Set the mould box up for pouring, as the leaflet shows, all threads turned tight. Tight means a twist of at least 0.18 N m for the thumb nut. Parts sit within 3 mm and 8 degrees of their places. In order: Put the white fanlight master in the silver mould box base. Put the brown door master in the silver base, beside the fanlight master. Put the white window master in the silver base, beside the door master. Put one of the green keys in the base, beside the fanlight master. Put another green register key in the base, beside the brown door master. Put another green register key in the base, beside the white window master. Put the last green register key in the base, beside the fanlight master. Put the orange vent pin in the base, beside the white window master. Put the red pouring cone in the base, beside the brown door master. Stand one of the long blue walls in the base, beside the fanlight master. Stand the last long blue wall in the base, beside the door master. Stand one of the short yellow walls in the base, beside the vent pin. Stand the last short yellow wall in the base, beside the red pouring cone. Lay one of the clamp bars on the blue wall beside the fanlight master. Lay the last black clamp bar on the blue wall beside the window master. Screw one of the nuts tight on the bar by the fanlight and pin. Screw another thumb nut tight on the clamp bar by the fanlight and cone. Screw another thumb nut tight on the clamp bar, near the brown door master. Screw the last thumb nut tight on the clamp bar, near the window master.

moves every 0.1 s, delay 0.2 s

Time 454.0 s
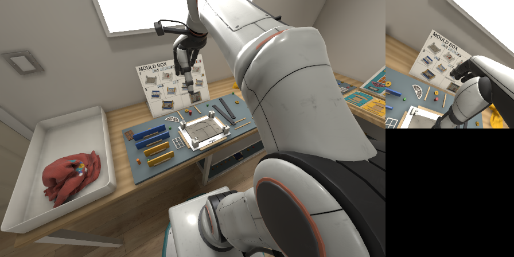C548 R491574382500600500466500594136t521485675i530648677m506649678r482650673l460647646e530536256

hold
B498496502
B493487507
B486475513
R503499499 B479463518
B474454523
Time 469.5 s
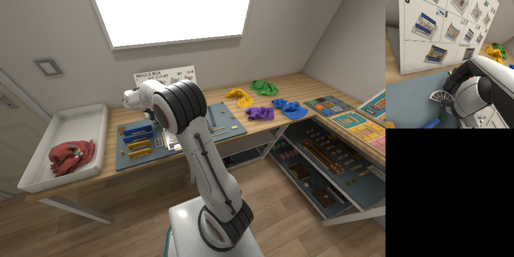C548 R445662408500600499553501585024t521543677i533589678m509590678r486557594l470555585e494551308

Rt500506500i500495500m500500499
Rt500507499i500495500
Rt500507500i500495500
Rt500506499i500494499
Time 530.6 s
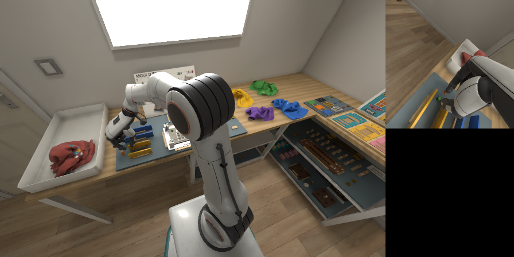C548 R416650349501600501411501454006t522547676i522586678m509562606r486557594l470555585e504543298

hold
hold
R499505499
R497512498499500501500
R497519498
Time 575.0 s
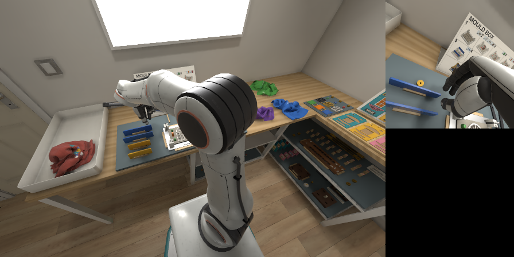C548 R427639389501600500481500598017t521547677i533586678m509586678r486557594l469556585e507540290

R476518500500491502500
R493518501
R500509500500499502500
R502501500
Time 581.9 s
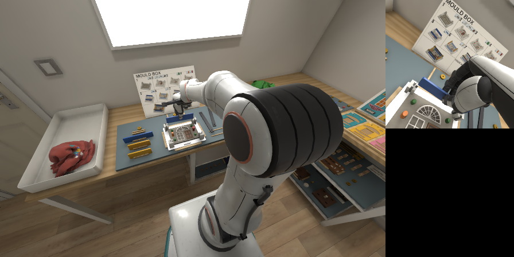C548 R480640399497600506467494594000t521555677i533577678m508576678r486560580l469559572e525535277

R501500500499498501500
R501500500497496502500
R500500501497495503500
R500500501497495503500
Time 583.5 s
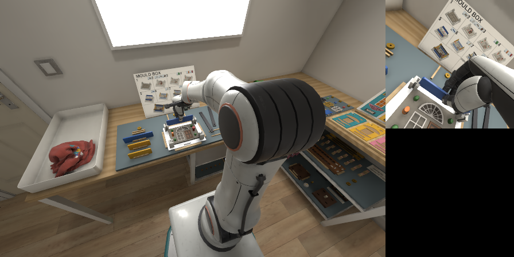C548 R480645400498600502461497592000t522555677i533577678m508576678r486560580l469559572e524536281

R501499499
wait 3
R500504500
R500509499
R501514499
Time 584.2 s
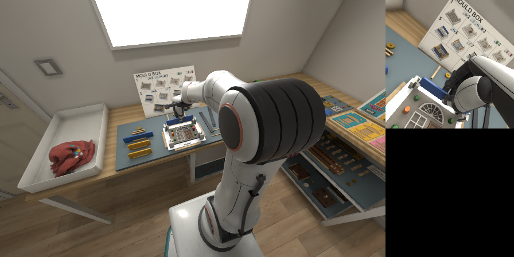C548 R480645400498600502461497592000t522555677i533577678m508576678r486560580l469559572e524536281

R501516499
R500515499
R500510499
R500504500
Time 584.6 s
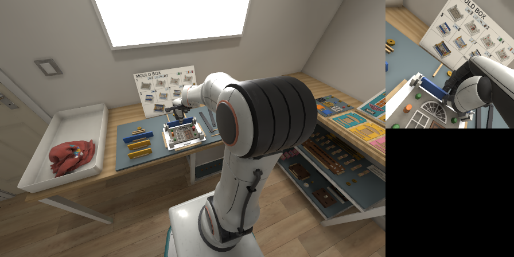C548 R480652399498600502461497592000t522555677i533577678m508576678r486560580l469559572e523536284

Rt501524491
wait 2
R501500499t500513496i499494498m500493497
Rt501500500i500500501m500499500
Rt500499500i500501500m500501500
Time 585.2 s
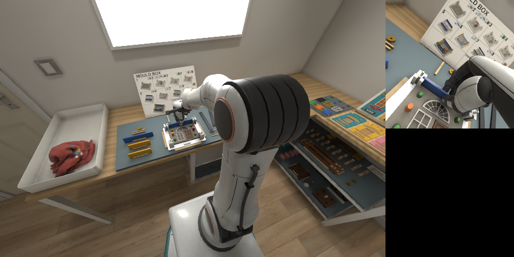C548 R480653399498600502461497592000t521555677i533577678m508576678r486560580l469559572e523536285

Rt500499500i500502500m500502500
Rt500499499i500502499m500502499
Rt500498500i500503500m500503500
Rt500494500i500506500m500507500r500500504l501498504
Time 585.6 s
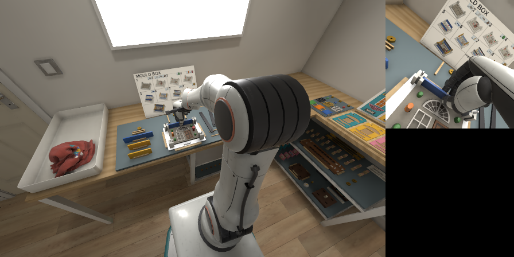C548 R480653399498600502461497592005t522553677i533580678m508578678r486560580l469559572e523536285

Rt500495500i500505500m500506500r500498505
Rt500497500i500502500r500497510l501497508
Rl500499505
Rr500500505l500500504
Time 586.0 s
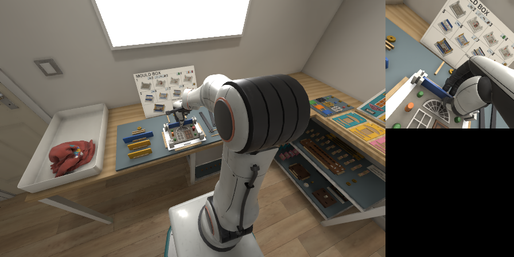C548 R480653399498600502461497592016t522548677i533585678m508584678r486559584l469557576e523536285

Rr500500503l501500502
Rr500500503l501500502
Rl501500502
Rr500500502l500500502
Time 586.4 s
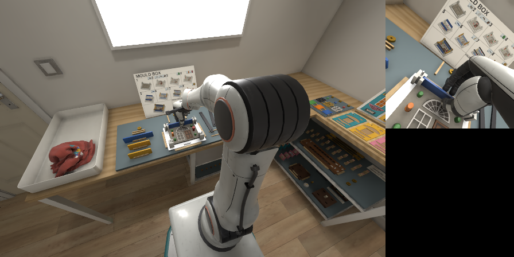C548 R480653399498600502461497592016t522547677i533584678m508585678r486558592l470556582e523536285

R500491499
R500477499l501499501
R490469495t500499499i500502500m501501500l501499501
R472471489500501500500
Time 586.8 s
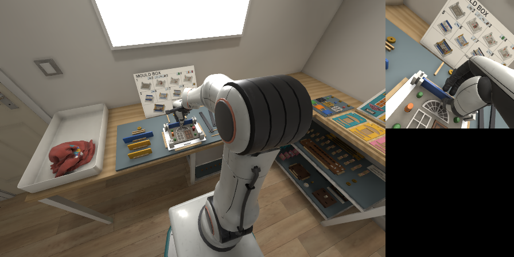C548 R480647399498600502461497592016t522547677i533584678m508585678r486557594l470556584e524536283

R455481482499501499500t500499500
R446490479499501499500
R443497477499502499500
R443500476
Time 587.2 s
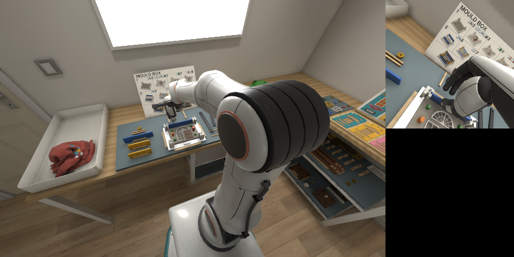C548 R463640393499600502462498592018t521546677i533586678m509586678r486557594l470555584e523535278

R442499477500502500500
R443499477
R444500478499501501500
R447501478499501501500
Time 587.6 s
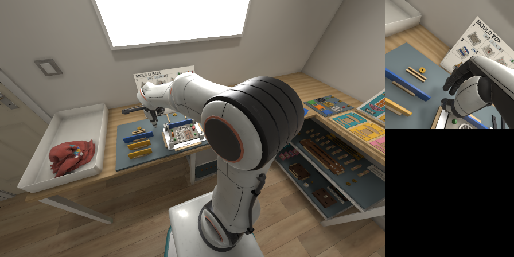C548 R438640382500600501464499593018t521546677i533586678m509586678r486557594l470555584e517536281

R457506482499501500500
R474513489
R489515495
hold
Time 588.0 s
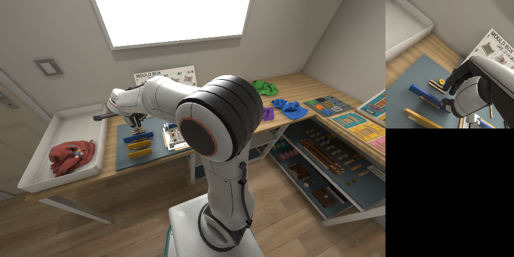C548 R420643375501600500466500594018t522546677i533586678m509586678r486557594l470555584e509538285

hold
hold
hold
hold
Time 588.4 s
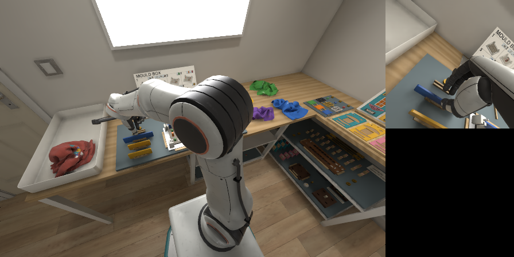C548 R419646374500600500465500594018t522546677i533586678m509586678r486557594l470555585e508539286

R502499500
hold
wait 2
R501505500
R501512500
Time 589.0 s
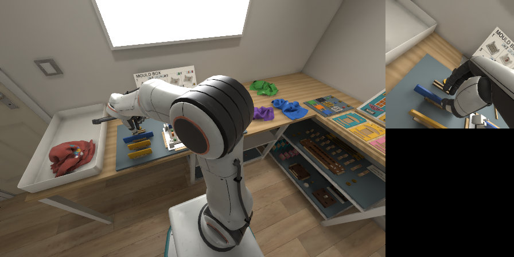C548 R419646375500600500465500594018t522546677i533586678m509586678r486557594l470555585e508538286

R501518499500501501500
R501519499
R501517499500500500500
R501512500
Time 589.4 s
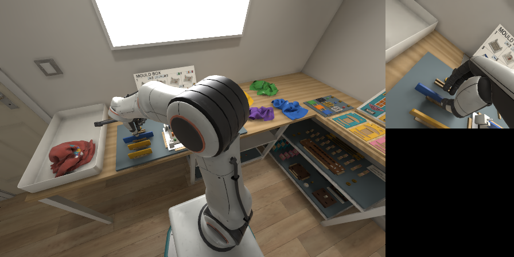C548 R419653374500600500466500594018t522546677i533586678m509586678r486557594l470555585e506539288

R501505500
hold
hold
Rt500504500i500498500m500498500
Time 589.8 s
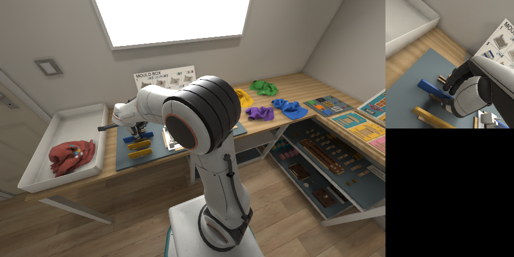C548 R419656374500600500466500594018t522546677i533586678m509586678r486557594l470555585e504540289

Rt500506500i500495500m500496500
Rm500495500
Rt500505500i500495500m500495500
Rt500505500i500495500m500495500
Rt500505500i500495500m500495500
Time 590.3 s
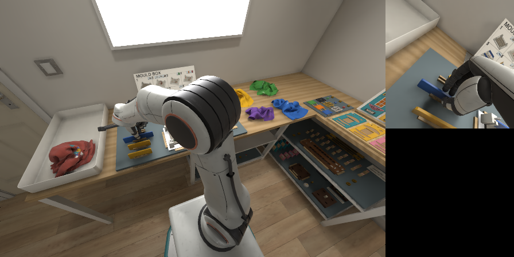C548 R419656374500600500466500594007t522552677i533581678m509581678r486557594l470555585e504540289

Rt500500499i500495500m499500500
Rt500506498i500498499m499498499
Rt501516494i499494497m499494496r500500496l500501497
Rt502525491i498491496m499490495l501500496
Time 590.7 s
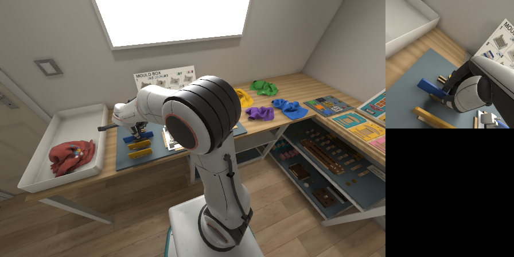C548 R419656374500600500466500594004t522553677i534577679m509579678r486557594l470555585e504540289

Rt503525490i497489495m499489494r500500496l501501496
Rm499489495r500500496l501501496
Rt503524491r500500496
R501499500m500489495r500501496l500501497
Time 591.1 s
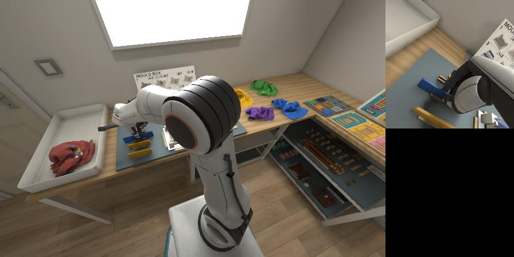C548 R419656374500600500466500594000t521556676i533578678m508578677r486557590l470556580e504540289

Rr500501496l500501497
R501497500
R501486500r499501496l500501497
R501473500
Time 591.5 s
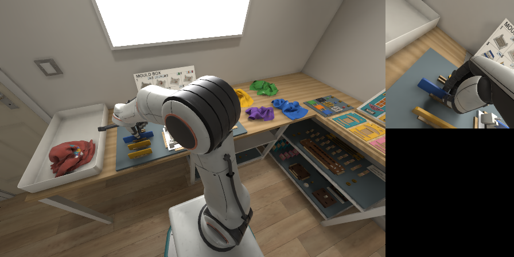C548 R419656374500600500466500594000t521556676i533578678m509578677r486558584l470558576e504540289

R501465499
R501464499i498488496r500502498l500501498
R502464499
R504465499
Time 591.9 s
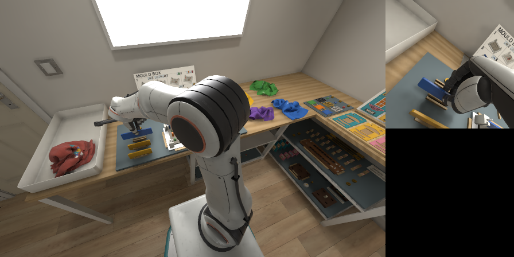C548 R419645375500600500466500594000t522556676i533578678m509578677r486559581l469558574e509538285

R513469499500500500500
R525474498
R543485495501500501500
R557494494
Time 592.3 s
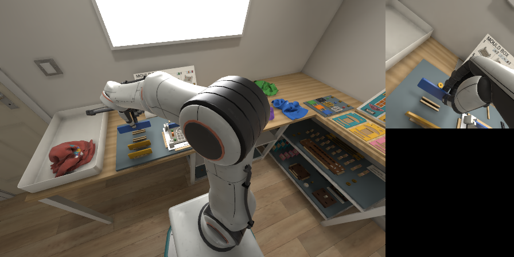C548 R424630374500600500466499594000t522556676i534578678m509578677r486560580l469559572e515536280

R564499493
R565499493501501500500
R566499493
R566499493501500500500
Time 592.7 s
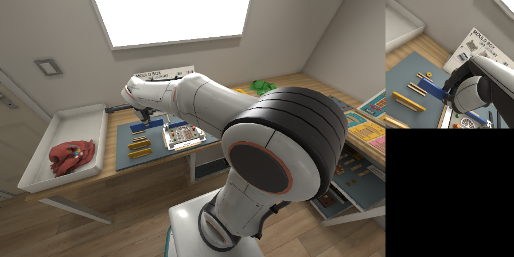C548 R449629372498600502466497594000t522556676i534578678m509578677r486560580l469559572e531535266

R565500493501500500500
R565501493501501499500
R561508493501501499500
R552516495
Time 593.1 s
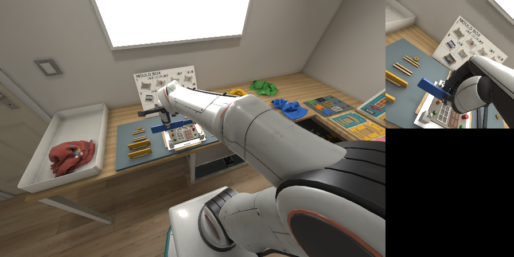C548 R474629370496600505467494594000t522556676i534578678m509578677r486560580l469559572e538538247

R532525498
R512527500
R502519500
hold
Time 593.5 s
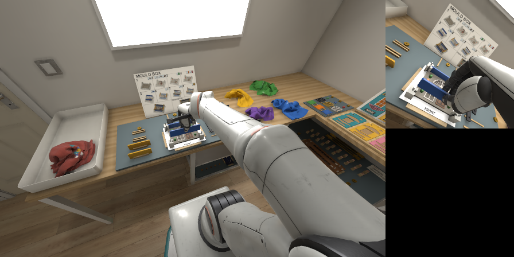C548 R492638368496600505468494594000t522556676i534578678m509578677r486560580l469559572e534539242

hold
hold
hold
hold
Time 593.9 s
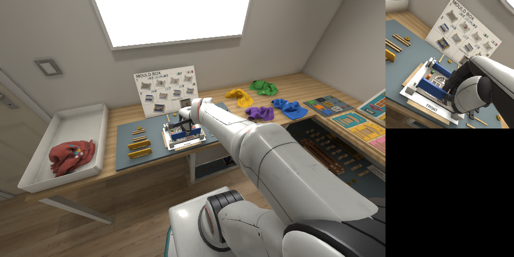C548 R492640368497600505468494594000t522556676i534578678m509578677r486560580l469559572e534539243

R500500500
R500501501
hold
hold
hold
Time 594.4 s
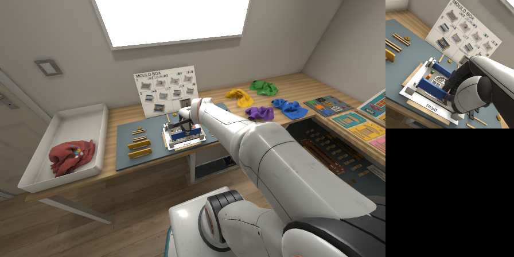C548 R492640368497600505468494594000t522556676i534578678m509578677r486560580l469559572e534539243

R500500499501499502500
R501500498502499504500
R501500499502499504500
R501501499501499503500
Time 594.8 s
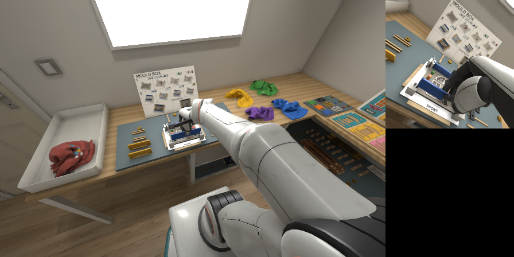C548 R492640368495600507467492594000t522556676i534578678m509578677r486560580l469559572e534539242

R501504500500500502500
R501506500
R502505501
R503502501t503523492i497488495r499501499
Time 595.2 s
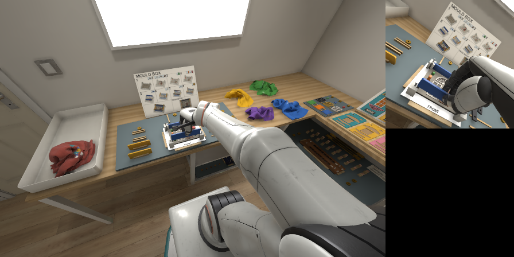C548 R492642368492599507467490594000t522556676i534578678m509578677r486560580l469559572e533539242

R502502500500500499500
R500503499501500498500
R499504499501500497500
R498504499501500497500
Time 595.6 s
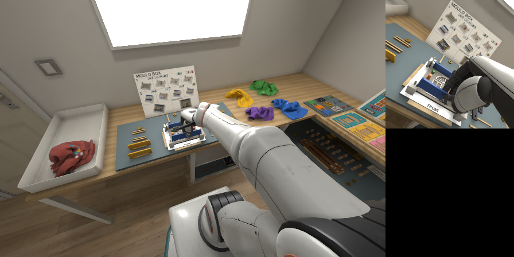C548 R492643368494599508467490594000t522556676i533578678m509578677r485561579l469559572e533539242

R498503500
R499501500
R500500500
hold
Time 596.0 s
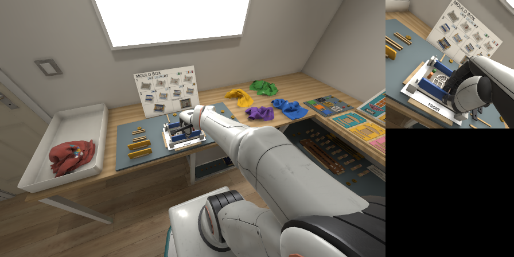C548 R492645368496600509467490594000t522556676i533578678m509578677r485561579l469559572e534539243

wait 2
R500504500
R500510500
R500513501
R500508501
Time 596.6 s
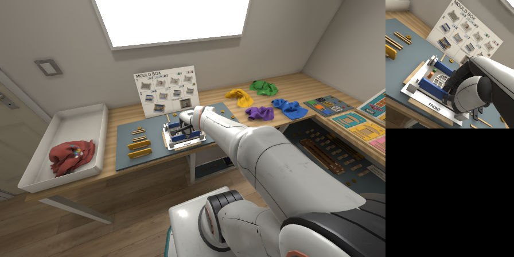C548 R492647368496600509467490594000t522556676i533578678m509578677r485561579l469559572e534539244

hold
R500500500
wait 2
R500502501499500499500
R500505501498500499500
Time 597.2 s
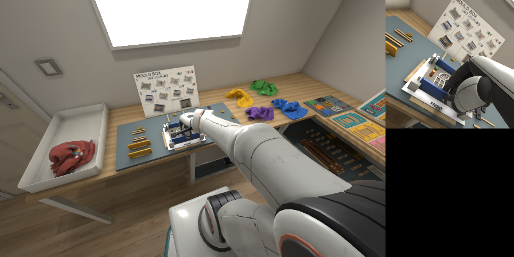C548 R491649368496600509467490594000t522556676i533578678m509578677r485561579l469559572e533538246

R500507501497500499500
R501508501497500499500
R500507500
R500505500499500500500
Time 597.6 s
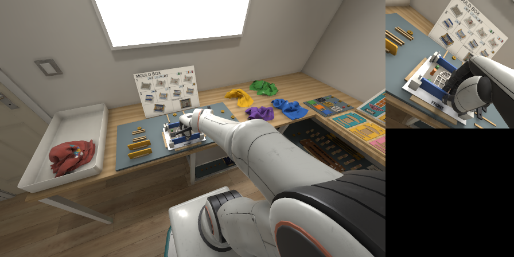C548 R491651368497600505466494594000t522556676i533578678m509578677r485561579l469559572e532537250

R500502500499500500500
hold
R501500500
hold
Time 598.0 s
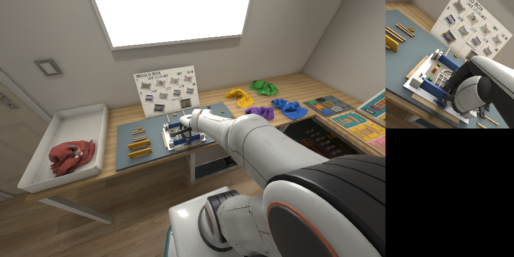C548 R491653368498600503466496594000t522556676i533578678m509578677r485561579l469559572e532537252

hold
Rt502517494i498491497m499491496
Rt501506498i499497499m500497499
Rt500499500i500501500m500501500
Rt500499500i500501500m500501500
